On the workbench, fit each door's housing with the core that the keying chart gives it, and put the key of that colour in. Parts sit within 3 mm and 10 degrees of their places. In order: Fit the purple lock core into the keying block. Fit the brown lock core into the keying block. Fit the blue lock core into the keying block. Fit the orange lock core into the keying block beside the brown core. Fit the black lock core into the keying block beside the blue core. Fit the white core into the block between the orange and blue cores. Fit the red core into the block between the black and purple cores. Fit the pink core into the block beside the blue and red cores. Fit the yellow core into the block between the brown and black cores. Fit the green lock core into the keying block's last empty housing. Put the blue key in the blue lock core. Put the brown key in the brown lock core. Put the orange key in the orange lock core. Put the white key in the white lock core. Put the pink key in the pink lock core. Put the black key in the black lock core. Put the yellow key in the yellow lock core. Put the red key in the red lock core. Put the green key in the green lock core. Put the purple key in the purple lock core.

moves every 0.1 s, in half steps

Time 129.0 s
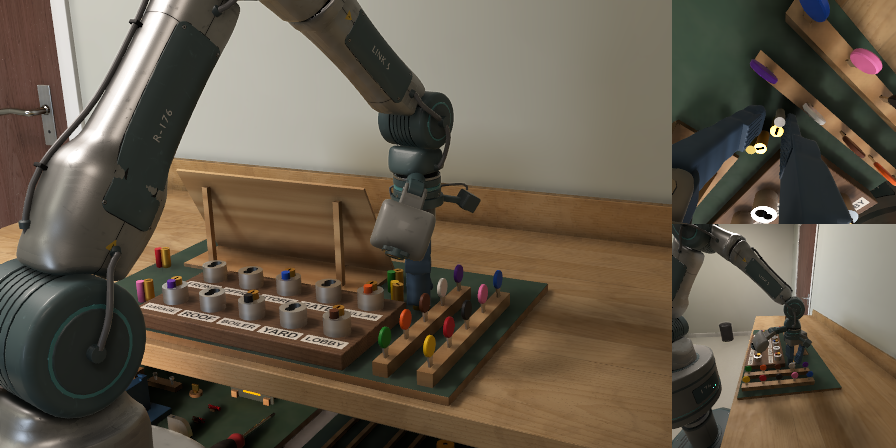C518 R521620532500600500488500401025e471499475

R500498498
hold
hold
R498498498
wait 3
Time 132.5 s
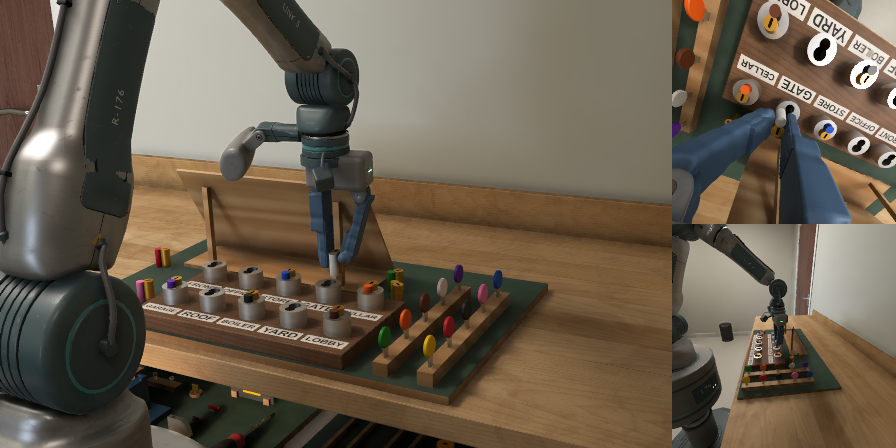C518 R491605534500600500407500538014e451488466

R484506499500526500500
R490508498500516500500
hold
R498500498500502500500
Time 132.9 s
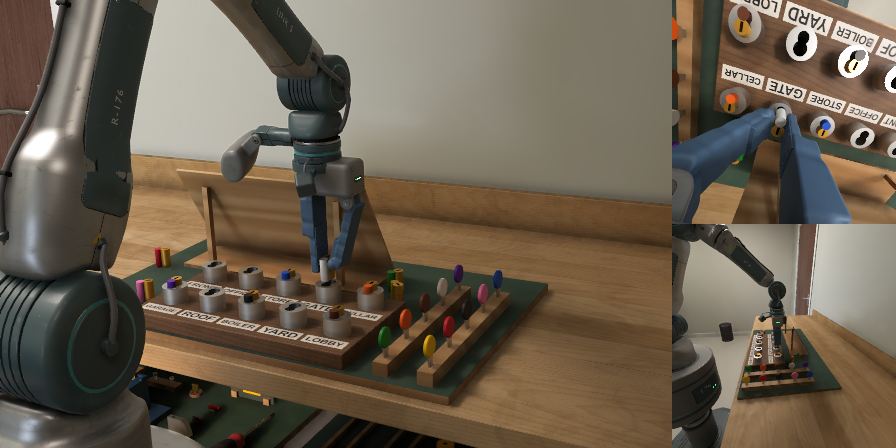C518 R489607535500600500413500550014e451488467

hold
hold
R500504498502500502500
R502512498502498502500
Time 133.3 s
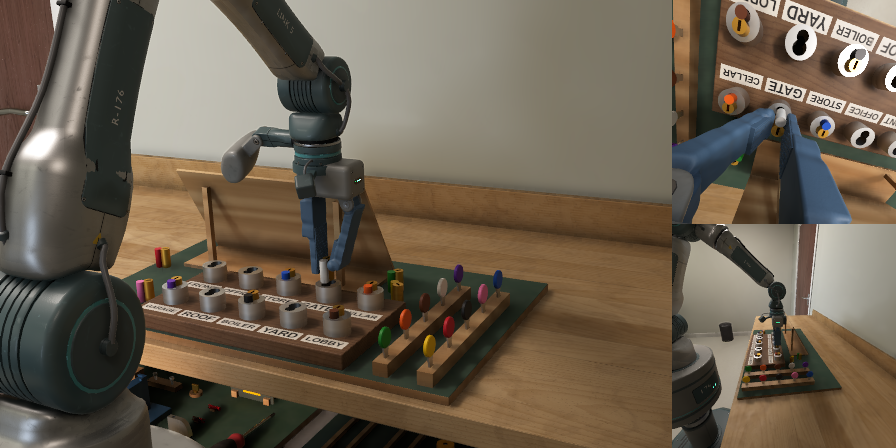C518 R489608535499600500413499550014e451488467

R502518498
R498516498
R498510498
hold
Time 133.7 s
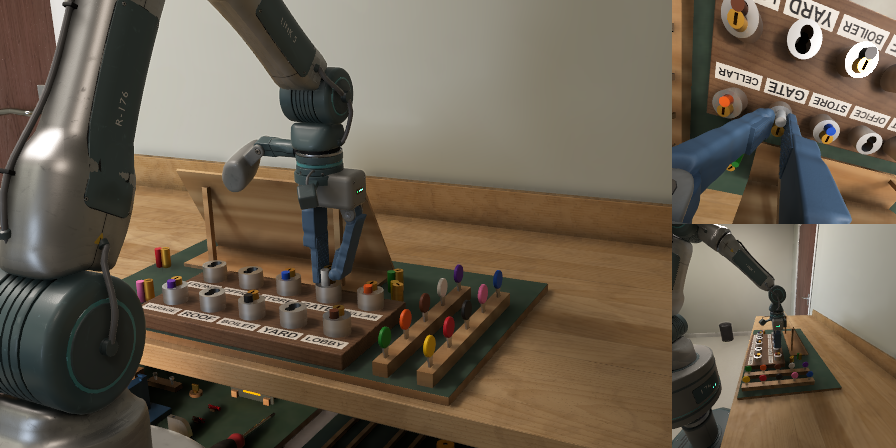C518 R489611535499600500413499549014e452489469

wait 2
R498498498502500500510
R498498498502500500506
hold
R500498498
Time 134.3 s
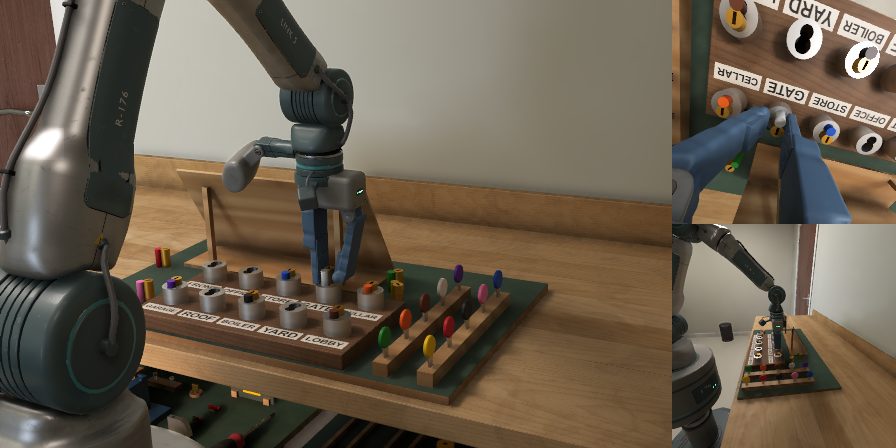C518 R489611535499600501413499549020e452489468

R500492498
R498482500
R496470499
R498464498
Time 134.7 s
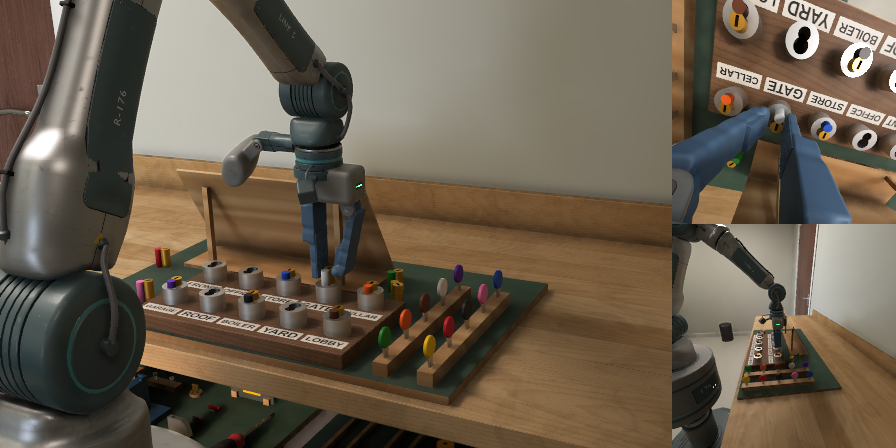C518 R489608535499600501413499549020e451488467

R505468493
R515482482498500498500
R517496483
R508508489
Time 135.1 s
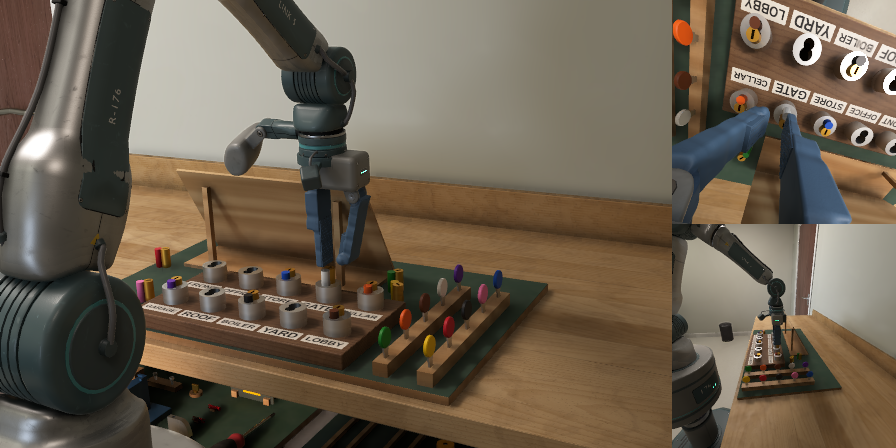C518 R491604533500600500413500549020e451487465

R501516496
R498520498
R498520498
R498518498
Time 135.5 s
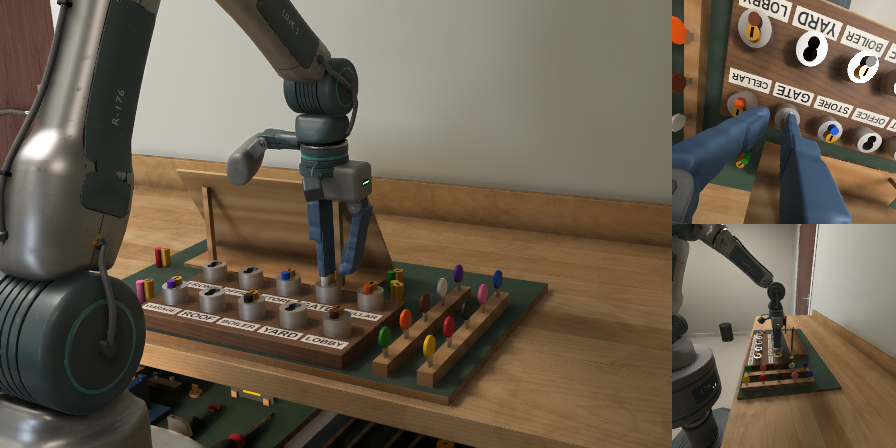C518 R491608533500600500413500549020e452488466

R500510498
hold
hold
R496490497500502500505
R486476500500506500500
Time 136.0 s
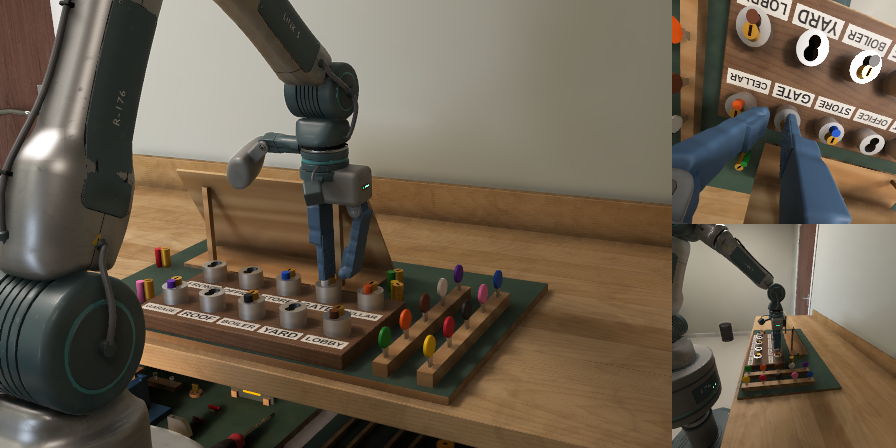C518 R491609532500600500413500550020e452488466

R458466509500514498500
R426466516501524496500
R405476520501530494500
R399486523501532494500
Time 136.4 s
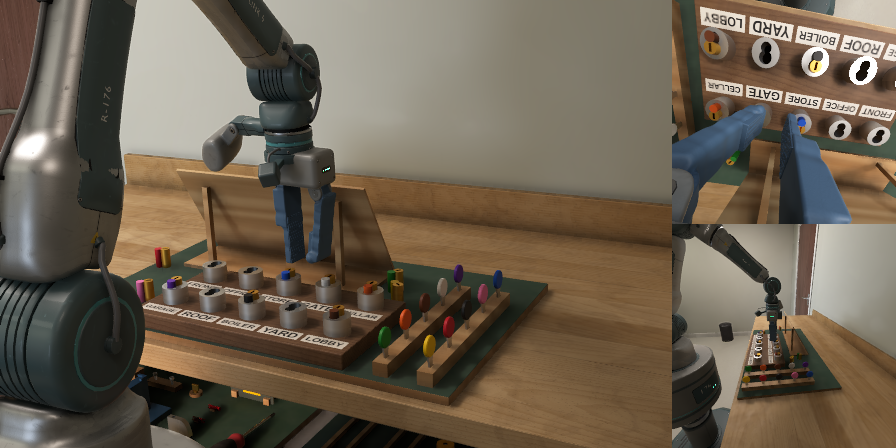C518 R478603536503600500422502563025e445486463

R396494525501534496500
R398496527501536496500
R401498534503536496500
R406498543503536496500
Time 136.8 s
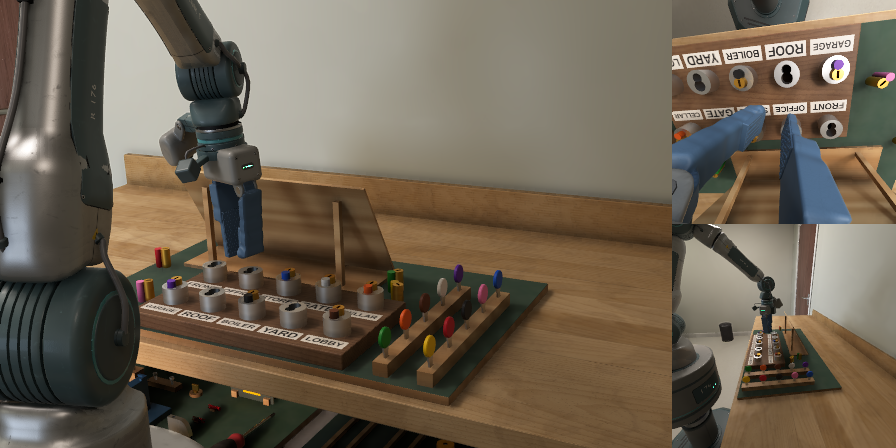C518 R456602542507600499441505580025e437485465

R412498552503536496500
R421498562503536496500
R429498571505538497500
R436498580505538495500
